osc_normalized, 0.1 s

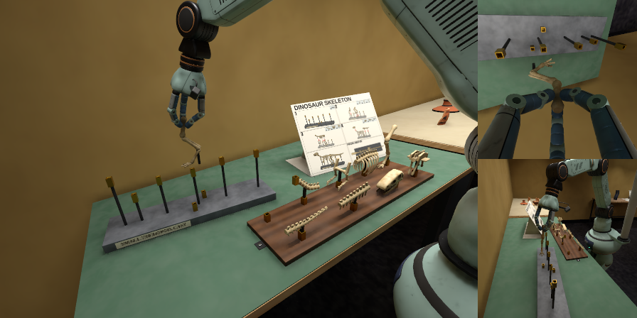R 554 315 278, 28 24 -93, 57 74 36, 9, tips 0 -13 146, 11 6 146, -10 6 146. Base. Camera -64 464 408, 82 -42 -39, -49 -87 -9

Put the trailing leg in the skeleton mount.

[-0.003, 0.015, -0.110, -0.004, 0.004, -0.004, 1.00, 0.000, 0.000, 0.000, 0.000, 0.000, 0.000, 0.000, 0.000, 0.000, 0.000, 0.000, 0.000]
